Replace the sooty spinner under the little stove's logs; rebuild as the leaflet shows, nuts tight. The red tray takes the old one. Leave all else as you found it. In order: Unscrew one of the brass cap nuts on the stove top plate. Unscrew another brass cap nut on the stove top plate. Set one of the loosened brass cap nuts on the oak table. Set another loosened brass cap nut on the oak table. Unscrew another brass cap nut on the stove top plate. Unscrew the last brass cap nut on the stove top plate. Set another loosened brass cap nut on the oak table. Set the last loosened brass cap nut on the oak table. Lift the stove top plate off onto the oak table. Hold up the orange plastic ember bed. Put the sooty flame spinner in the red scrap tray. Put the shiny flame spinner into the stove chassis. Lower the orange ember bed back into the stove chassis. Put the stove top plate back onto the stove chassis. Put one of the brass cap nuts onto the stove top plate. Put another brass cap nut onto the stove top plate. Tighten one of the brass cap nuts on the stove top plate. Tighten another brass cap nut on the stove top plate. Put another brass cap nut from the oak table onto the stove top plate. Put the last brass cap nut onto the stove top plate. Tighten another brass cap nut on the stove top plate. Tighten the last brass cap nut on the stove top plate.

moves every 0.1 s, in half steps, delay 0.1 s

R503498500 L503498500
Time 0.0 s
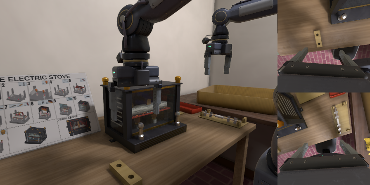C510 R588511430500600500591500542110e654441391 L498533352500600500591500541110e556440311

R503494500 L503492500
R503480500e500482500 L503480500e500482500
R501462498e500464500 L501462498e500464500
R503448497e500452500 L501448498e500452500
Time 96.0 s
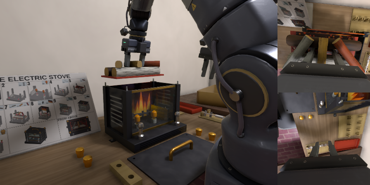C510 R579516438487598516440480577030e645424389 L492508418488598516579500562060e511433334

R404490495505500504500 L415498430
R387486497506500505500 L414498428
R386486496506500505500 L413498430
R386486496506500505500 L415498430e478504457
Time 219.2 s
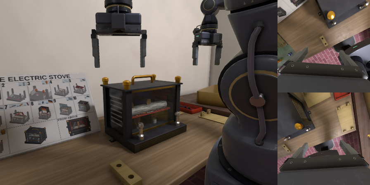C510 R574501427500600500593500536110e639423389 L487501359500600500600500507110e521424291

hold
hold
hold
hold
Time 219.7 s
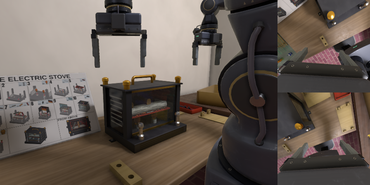C510 R574501427500600500593500536110e639423389 L487501359500600500600500506110e521424291

done
